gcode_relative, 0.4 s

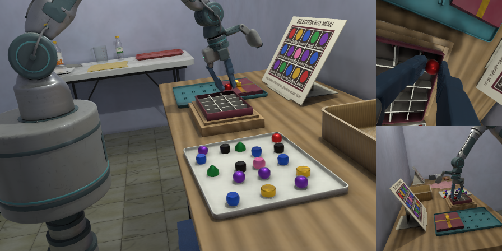R 631 -73 87, 22 -7 -97, 92 -32 23, 25. Base. Camera -7 -1086 376, 39 86 -33, 89 -44 -11

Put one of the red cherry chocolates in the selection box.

G91 G1 X0.4 Y-1.1 Z-9.1 A0.0 B0.0 C0.0 S20.7
